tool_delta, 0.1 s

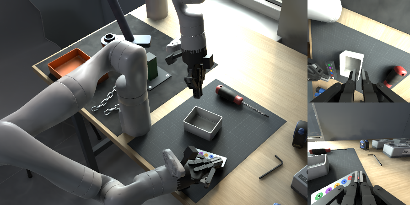R 98 945 685, 86 24 46, 47 0 -88, 2. L 69 873 916, 6 96 -29, 43 24 87, 11. Camera 981, -6 71 71, 100 8 0

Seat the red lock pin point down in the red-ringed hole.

R508499499499492497499 L500500500
